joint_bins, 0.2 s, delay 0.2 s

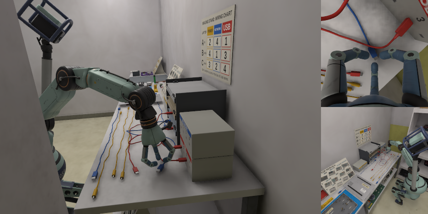R joints 34 35 60 10 62 48, 574 -354 31, 18 -9 -98, 9 -99 11, 26, tips 0 -22 133, 19 11 132, -18 11 133. Torso joints 48. Base. Camera 536 -974 448, 8 95 -31, 99 -10 -6

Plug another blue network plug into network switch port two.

127 127 133 126 123 135 55 128 128 128 128 128 128 128 128 128 128 128 128 128
